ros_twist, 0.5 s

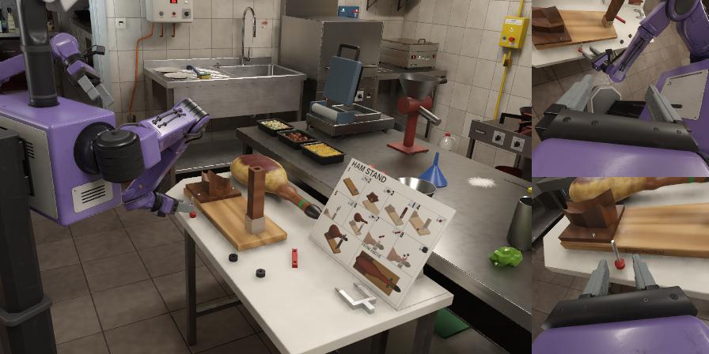R 487 -21 59, 90 -11 -43, -12 -99 -1, 43. L 340 178 425, 7 -73 -68, -81 -44 39, 94. Base. Camera -552 -1065 774, 76 52 -38, 58 -81 4

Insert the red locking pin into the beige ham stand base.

right_twist: {linear: {x: 0.000, y: 0.003, z: -0.004}, angular: {x: 0.00, y: 0.00, z: 0.01}}
right_gripper: {position: 0.041}
left_twist: {linear: {x: 0.000, y: 0.000, z: 0.000}, angular: {x: 0.00, y: 0.00, z: 0.00}}
left_gripper: {position: 0.094}
cmd_vel: {linear: {x: 0.000, y: 0.000}, angular: {z: 0.000}}
